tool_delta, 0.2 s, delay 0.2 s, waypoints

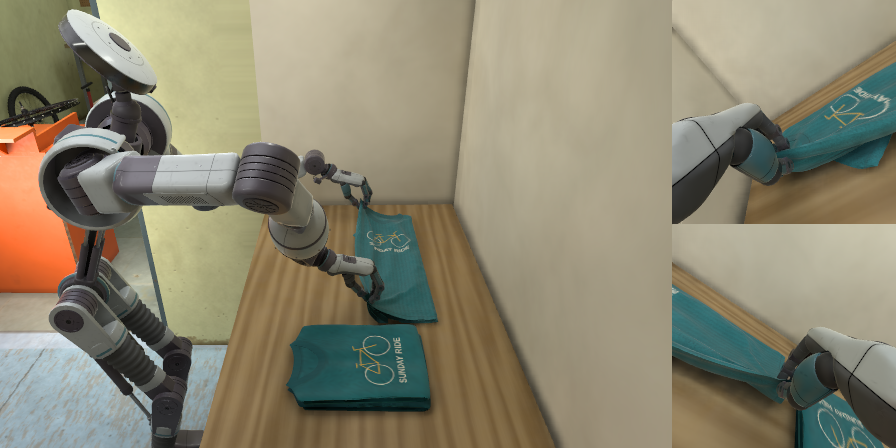R 81 910 1218, 29 96 -1, 96 -29 -1, 0, tips 22 52 151, 28 71 154, 6 68 153. L 87 917 1828, 31 95 0, -95 31 0, 0, tips 25 -50 152, 33 -71 155, 6 -70 154. Base. Camera 994, -1 48 88, 100 1 0

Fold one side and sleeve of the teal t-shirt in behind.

R499482508t503522490i501481492m500493497 L501516506504499500501t500475490i497521491m500509495 B499500500
